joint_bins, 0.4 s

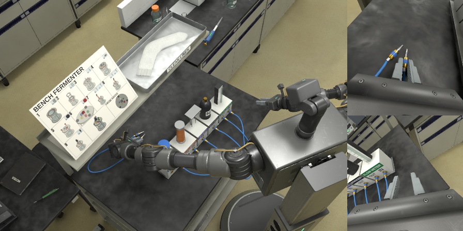R joints 46 48 -82 133 -6 -59 -89, 482 -132 120, 71 42 -56, 32 -91 -28, 31. L joints 62 53 -108 31 -11 64 -127, 589 557 15, 42 -64 -64, -84 -54 0, 13. Torso joints 761. Base. Camera -408 633 1659, 54 -16 -83, -37 -93 -7

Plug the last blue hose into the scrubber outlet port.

131 124 127 126 124 127 129 72 132 132 126 135 126 126 128 0 128 128 128 128
